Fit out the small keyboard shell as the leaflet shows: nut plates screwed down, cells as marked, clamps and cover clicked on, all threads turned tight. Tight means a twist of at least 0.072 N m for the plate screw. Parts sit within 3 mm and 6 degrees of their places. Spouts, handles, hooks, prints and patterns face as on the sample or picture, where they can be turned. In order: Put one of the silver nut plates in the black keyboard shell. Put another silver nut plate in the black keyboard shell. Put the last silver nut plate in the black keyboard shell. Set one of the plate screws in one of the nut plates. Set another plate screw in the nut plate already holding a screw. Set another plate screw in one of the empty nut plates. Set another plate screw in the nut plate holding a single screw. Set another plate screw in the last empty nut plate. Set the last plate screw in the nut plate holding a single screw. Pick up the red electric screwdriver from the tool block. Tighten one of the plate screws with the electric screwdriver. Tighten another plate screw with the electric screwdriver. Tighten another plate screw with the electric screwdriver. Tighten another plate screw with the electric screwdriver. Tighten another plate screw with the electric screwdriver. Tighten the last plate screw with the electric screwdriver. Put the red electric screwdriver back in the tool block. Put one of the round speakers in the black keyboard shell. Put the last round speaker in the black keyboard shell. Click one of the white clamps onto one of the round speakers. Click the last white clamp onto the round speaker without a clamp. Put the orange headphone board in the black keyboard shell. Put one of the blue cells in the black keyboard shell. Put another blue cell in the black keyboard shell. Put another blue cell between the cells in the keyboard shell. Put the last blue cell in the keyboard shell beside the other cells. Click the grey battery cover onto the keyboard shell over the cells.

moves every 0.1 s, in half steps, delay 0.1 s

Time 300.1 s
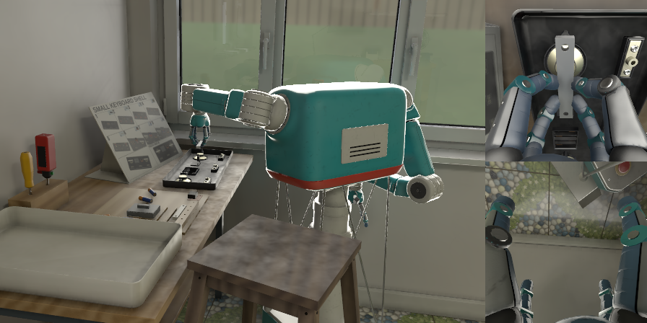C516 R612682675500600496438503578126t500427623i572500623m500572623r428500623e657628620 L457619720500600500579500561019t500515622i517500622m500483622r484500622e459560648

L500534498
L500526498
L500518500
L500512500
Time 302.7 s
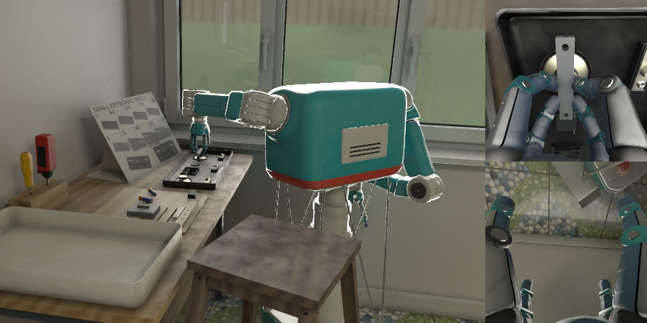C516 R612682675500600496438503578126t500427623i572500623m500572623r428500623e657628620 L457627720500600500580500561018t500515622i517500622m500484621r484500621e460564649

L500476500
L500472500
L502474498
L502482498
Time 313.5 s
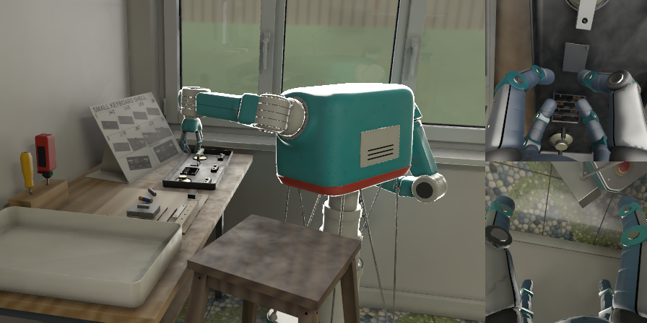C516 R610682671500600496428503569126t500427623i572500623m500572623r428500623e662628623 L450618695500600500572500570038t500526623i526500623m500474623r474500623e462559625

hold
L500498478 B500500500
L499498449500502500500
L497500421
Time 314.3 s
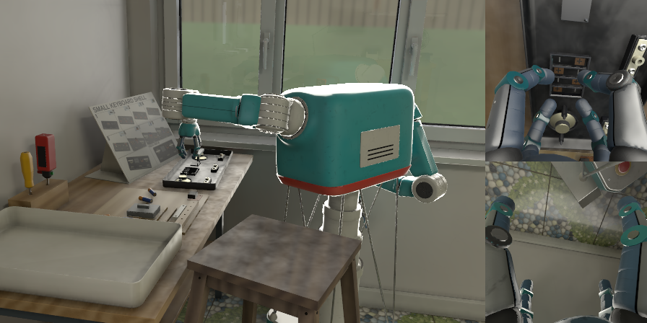C516 R610682671500600496428503569126t500427623i572500623m500572623r428500623e662628623 L450619675500600500573500568038t500526623i526500623m500474623r474500623e448558603

L502500394500504498500
L500500394500504498500
L500502392500504498500
L500502394498504500500
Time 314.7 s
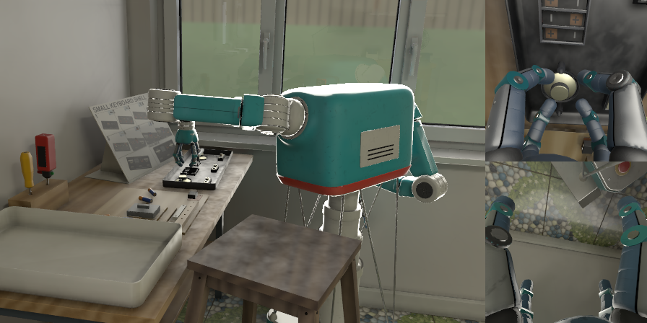C516 R610682671500600496428503569126t500427623i572500623m500572623r428500623e662628623 L450619652500600501575500566038t500526623i526500623m500474623r474500623e442555581

L498502395498504500500
L498502395500504498500
L500502394500504498500
L500502394500504500500
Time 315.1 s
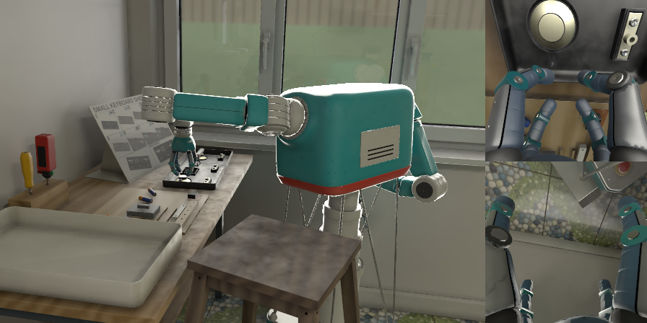C516 R610682671500600496428503569126t500427623i572500623m500572623r428500623e662628623 L450621628500600500577500564038t500526623i526500623m500474623r474500623e442551559

L498502395500504500500
L498502395500504500500
L498502395500504500500
L500500394
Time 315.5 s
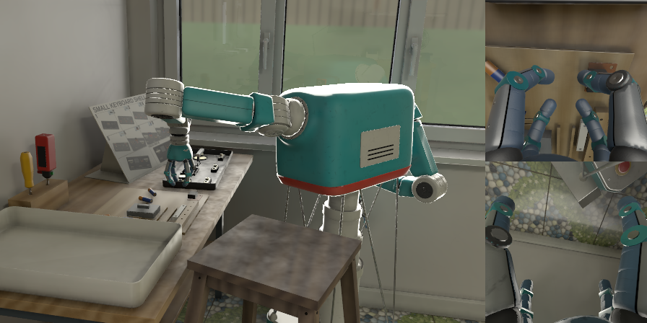C516 R610682671500600496428503569126t500427623i572500623m500572623r428500623e662628623 L449621605500600500579500561038t500526623i526500623m500474623r474500623e450543538

L500500394500504500500
L499502399
L498502407498504498500e559462453
L500502427
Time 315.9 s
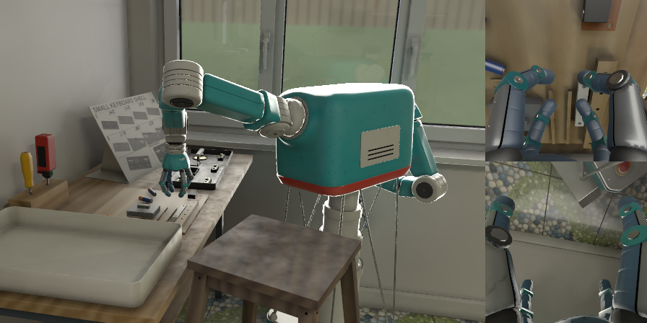C516 R610682671500600496428503569126t500427623i572500623m500572623r428500623e662628623 L449622583500600501581500559038t500526623i526500623m500474623r474500623e464531523

L500500451500502500500
L500498474
hold
hold
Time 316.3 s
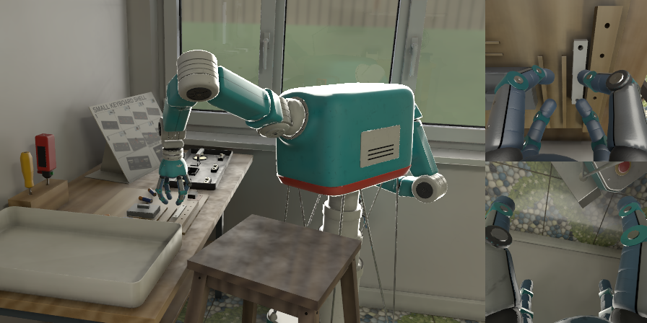C516 R610682671500600496428503569126t500427623i572500623m500572623r428500623e662628623 L449623571500600500582500558038t500526623i526500623m500474623r474500623e472527518

hold
hold
hold
L500500502
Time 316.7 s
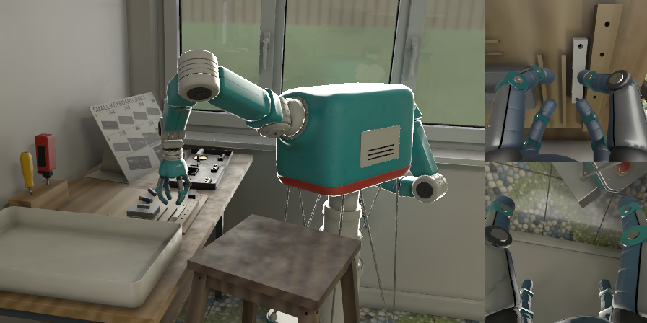C516 R610682671500600496428503569126t500427623i572500623m500572623r428500623e662628623 L449623571500600500582500558038t500526623i526500623m500474623r474500623e472527518

hold
hold
hold
L498512500
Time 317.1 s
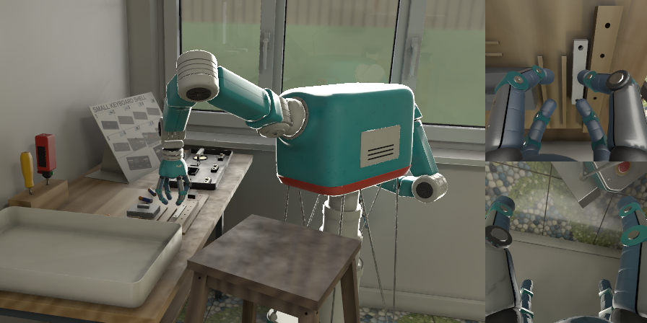C516 R610682671500600496428503569126t500427623i572500623m500572623r428500623e662628623 L449623571500600500582500558038t500526623i526500623m500474623r474500623e471527518

L496526501500498500500
L498528500
L500520500
L500514502
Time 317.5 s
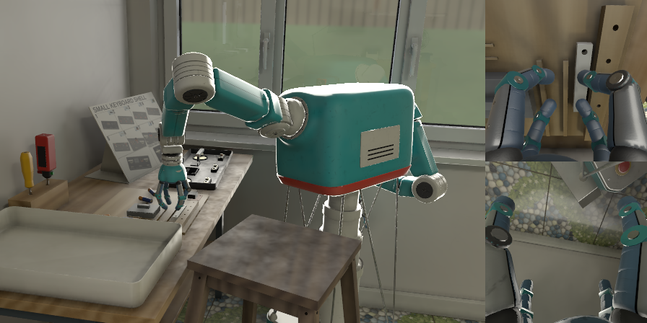C516 R610682671500600496428503569126t500427623i572500623m500572623r428500623e662628623 L449627572500600500581500559038t500526623i526500623m500474623r474500623e468529519

L501508506
L502502514
L504502522r499500501
L505502528
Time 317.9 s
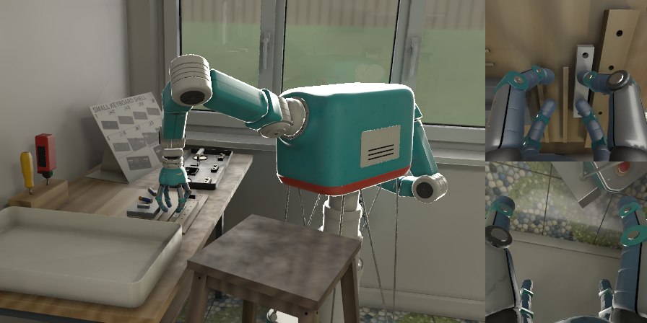C516 R610682671500600496428503569126t500427623i572500623m500572623r428500623e662628623 L449629573500600500581500559038t500525623i526500623m500474623r475500623e466530521

L503502530t500501501r499500501
L503502528500496500500
L502502526500490500500
L502502522502486502500
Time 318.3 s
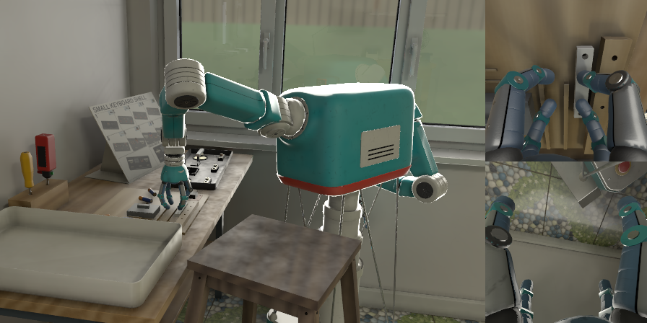C516 R610682671500600496428503569126t500427623i572500623m500572623r428500623e662628623 L449629579500600499580500560037t500525623i526500623m500474623r475500623e462533524

L501502520502484502500r498500501
L501502518500482500500t500502501
L499502516500482500500
L496502515500482500500
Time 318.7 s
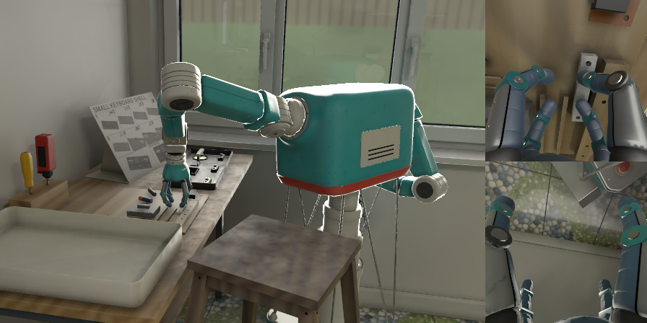C516 R610682671500600496428503569126t500427623i572500623m500572623r428500623e662628623 L450629583500600500573500568037t500525623i526500623m500474623r475500623e460534525

L494502515500480500500
L494502515500480500500t500503501
L492502514500482500500
L492504512500482502500r499500501
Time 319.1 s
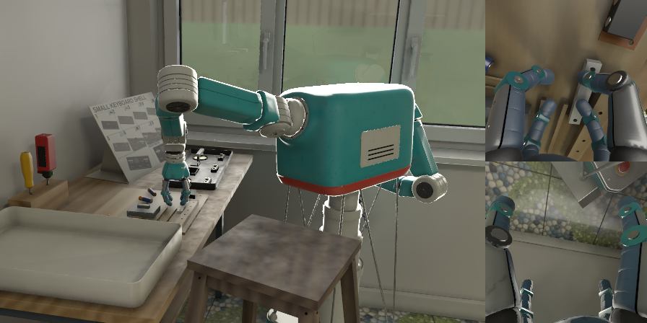C516 R610682671500600496428503569126t500427623i572500623m500572623r428500623e662628623 L449629586500600500562500579038t500525623i526500623m500474623r474500623e458536527

L492504512500480502500
L490504512500482500500t500502500
L486504513500482500500
L484504513500482500500
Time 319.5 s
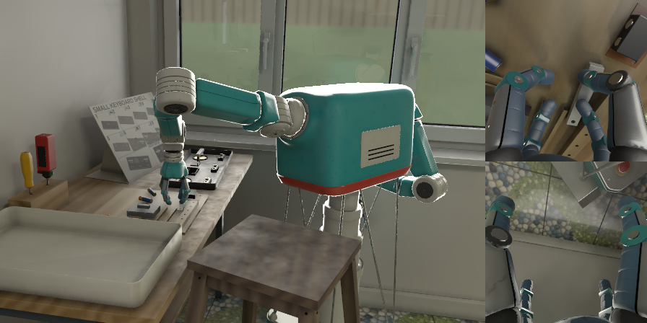C516 R610682671500600496428503569126t500427623i572500623m500572623r428500623e662628623 L447629589500600500552500585039t500526623i526500623m500474623r474500623e457537528

L484502511500484502500t500499500
L487502508500488502500r498500502
L491502506500492500500
hold
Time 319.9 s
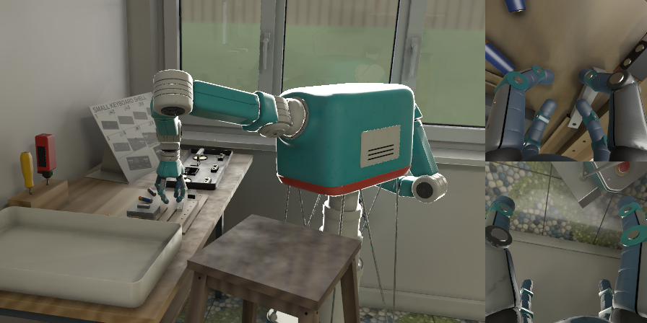C516 R610682671500600496428503569126t500427623i572500623m500572623r428500623e662628623 L444629591500600500542500591039t500527623i526500623m500474623r475500623e455539530

hold
L498504502500500502500
Lr500500501
hold
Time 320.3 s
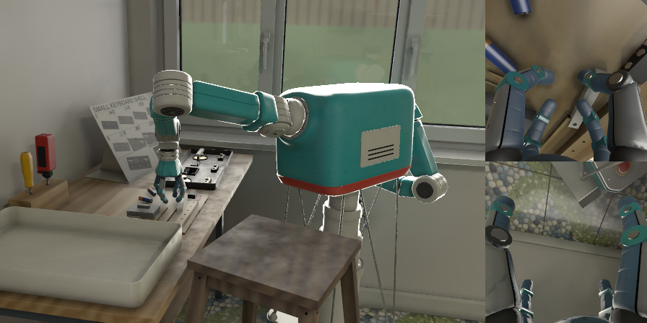C516 R610682671500600496428503569126t500427623i572500623m500572623r428500623e662628623 L443629591501600500541500591039t500526623i526500623m500474623r473500624e455539531

hold
L502496500500504502500r501500500
L508488501500510502500
L515488504500520502500
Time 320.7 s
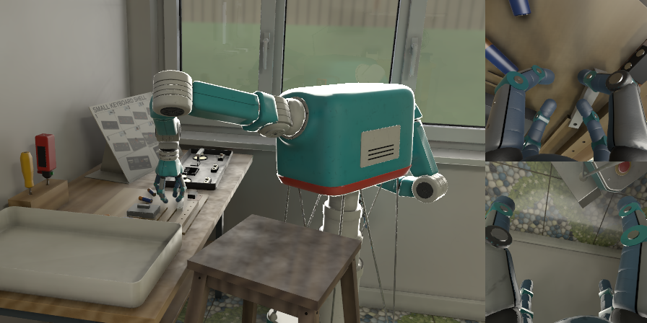C516 R610682671500600496428503569126t500427623i572500623m500572623r428500623e662628623 L444629591500600500542500591039t500526623i526500623m500474623r473500624e455539531

L521492506500528500500
L526496508500530500500
L523498506502530500500
L521502504502528500500
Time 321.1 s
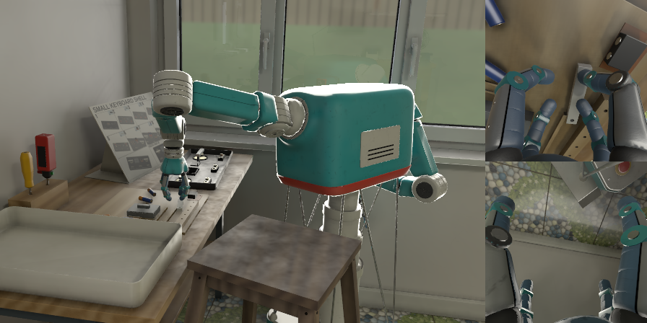C516 R610682671500600496428503569126t500427623i572500623m500572623r428500623e662628623 L448628593500600500560500580039t500526623i526500623m500474623r474500624e455539531

L517506503500522500500
L511512502
L504516501
L500512500500500500500
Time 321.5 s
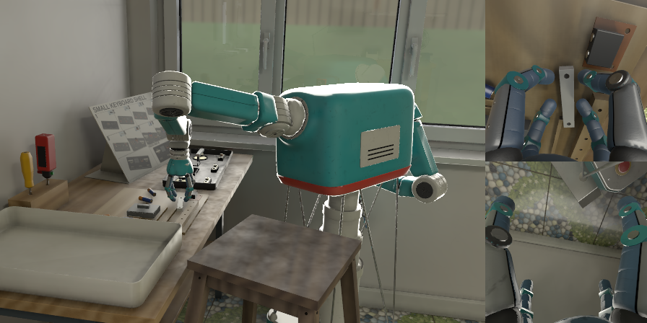C516 R610682671500600496428503569126t500427623i572500623m500572623r428500623e662628623 L451629593500600500570500572039t500526623i526500623m500474623r474500624e454540531

hold
hold
hold
Lt500495500i495500500m500505500r507500499
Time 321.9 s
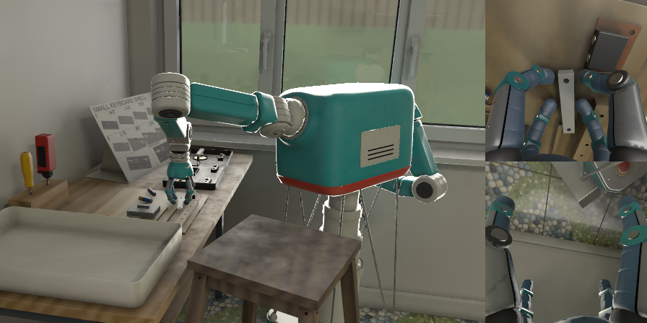C516 R610682671500600496428503569126t500427623i572500623m500572623r428500623e662628623 L451631594500600500570500572039t500526623i526500623m500474623r474500624e454541532

hold
Lt500494500i495500500m500505500
Lt500495500i494500500m500505500r505500500
Lt500495500i494500500m500505500r502500500
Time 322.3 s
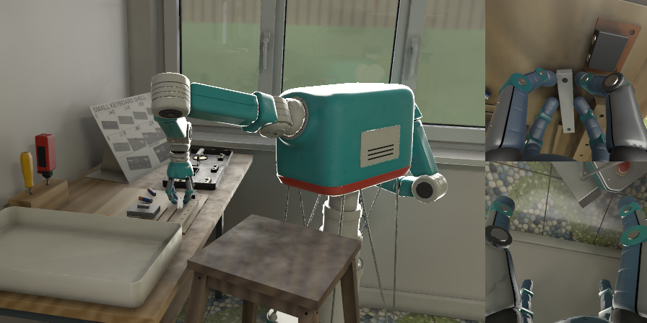C516 R610682671500600496428503569126t500427623i572500623m500572623r428500623e662628623 L451631594500600500570500572029t500521623i522500623m500479623r479500623e454541532

Lt500495500i499500500m500505500r499500500
Lt500499500i500500499m500506500
Lt500490495i483500492m500514493r517500493
Lt500480488i469500481m500527482r531500482
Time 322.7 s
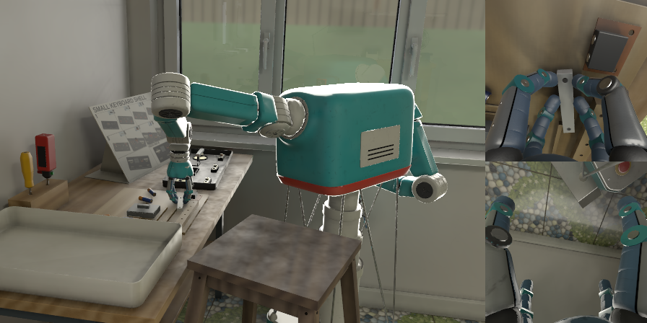C516 R610682671500600496428503569126t500427623i572500623m500572623r428500623e662628623 L451631594500600500570500572022t500518624i521500624m500482624r479500624e454541532

Lt500473481i462500472m500535471r538500472
Li464500473m500533473r536500473
hold
Lt500475483
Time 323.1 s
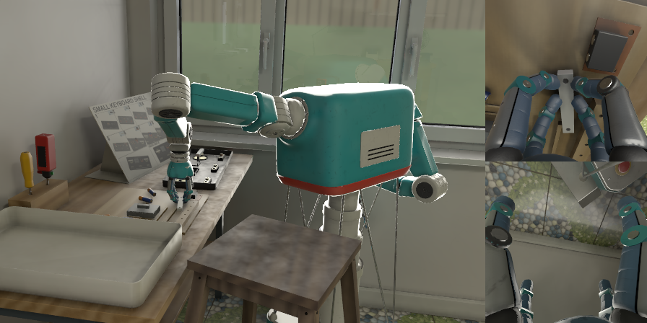C516 R610682671500600496428503569126t500427623i572500623m500572623r428500623e662628623 L451631594500600500569500572018t500515622i517500623m500484623r482500623e454541532

hold
hold
L500484500
L500466500
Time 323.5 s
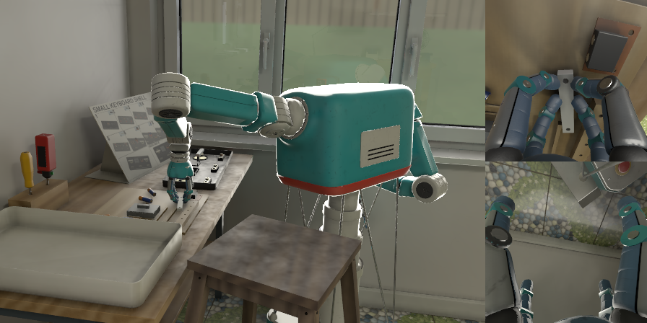C516 R610682671500600496428503569126t500427623i572500623m500572623r428500623e662628623 L451631593500600500569500572018t500515622i517500623m500484623r482500623e454540532

L498442502
L500430510500502500500
L499440541500504500500
L497462576500508500500
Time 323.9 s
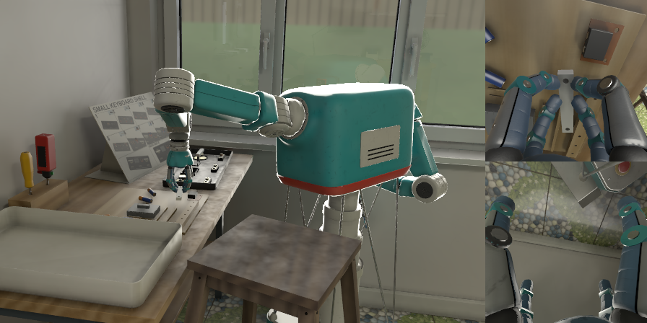C516 R610682671500600496428503569126t500427623i572500623m500572623r428500623e662628623 L451620594500600500570500572018t500515622i517500623m500484623r483500623e457537529

L495484598500510500500e447538582
L494496605500508500500e449538594
L494502605500508500500i465500474m499534472e457538601
L496504604500510500500e465538603
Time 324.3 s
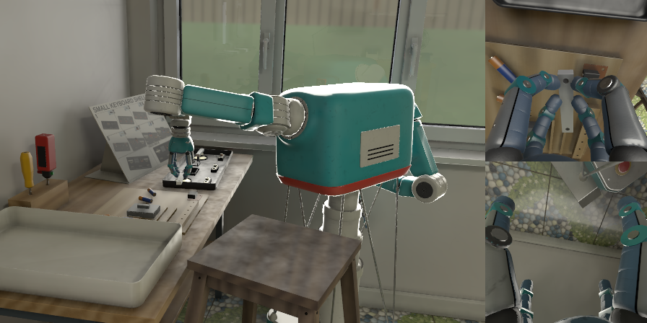C516 R610682671500600496428503569126t500427623i572500623m500572623r428500623e662628623 L450616614500600500574500567018t500515622i517500623m500484623r483500623e447543544

L496504604500510500500e475532600
L496504604500510500500
L495504600500510502500
L496500592502508502500
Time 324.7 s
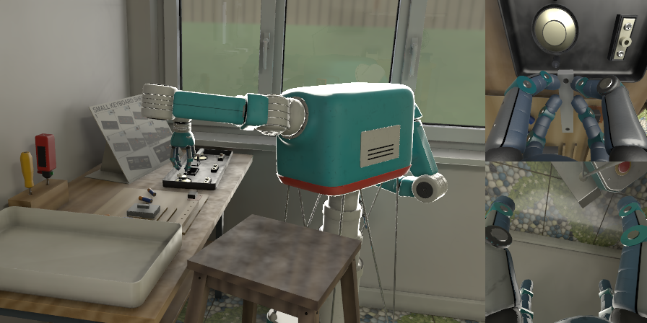C516 R610682671500600496428503569126t500427623i572500623m500572623r428500623e662628623 L449617639500600499579500561018t500515622i517500623m500484623r483500623e441552572

L498500569502506502500
L500500547502504500500
L500500522500502500500
L499498506
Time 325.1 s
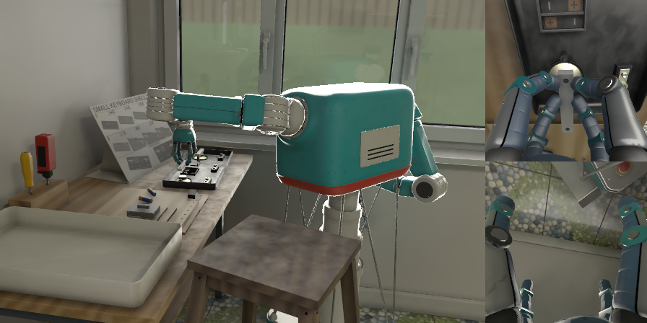C516 R610682671500600496428503569126t500427623i572500623m500572623r428500623e662628623 L448618653500600500582500558018t500515622i517500623m500484623r483500623e442555582

hold
hold
hold
hold
